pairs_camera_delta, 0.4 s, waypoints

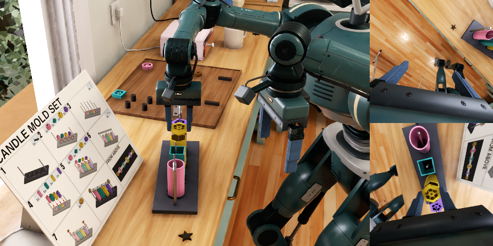R -15 7 1241, 0 85 52, -100 -2 4, 40. L 174 47 899, 0 86 51, -25 -50 83, 110. Base. Camera 786, 0 -86 -51

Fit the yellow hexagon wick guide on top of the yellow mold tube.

R: position x=-2 y=+3 z=+1 grip=-11 | L: position x=+0 y=+0 z=+0
